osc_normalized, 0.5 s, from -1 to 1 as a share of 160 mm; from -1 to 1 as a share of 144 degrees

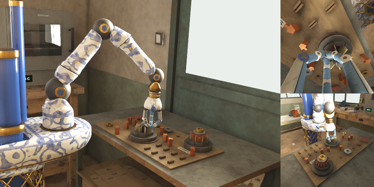R 463 -176 85, -3 5 -100, -36 93 6, 3, tips 0 -15 146, 5 3 145, -7 2 145. Base. Camera -487 -1284 583, 60 76 -23, 79 -61 5

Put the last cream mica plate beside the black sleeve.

[-0.008, 0.011, -0.035, -0.017, -0.006, 0.000, 0.87, 0.000, 0.000, 0.000, 0.000, 0.000, 0.000, 0.000, 0.000, 0.000, 0.000, 0.000, 0.000]
